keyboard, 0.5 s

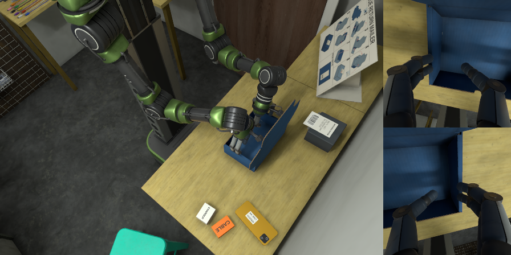R 63 1005 485, -8 98 -18, -64 -19 -75, 35, tips 0 -27 145, 12 26 146, -12 26 146. L 169 1006 608, 14 99 9, -64 16 -75, 52, tips 0 35 146, 12 -33 147, -12 -34 147. Base. Camera 1913, -12 86 50, 99 14 0

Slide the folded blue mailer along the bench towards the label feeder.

R> a1 f17 w1 L> a1 f17 w1
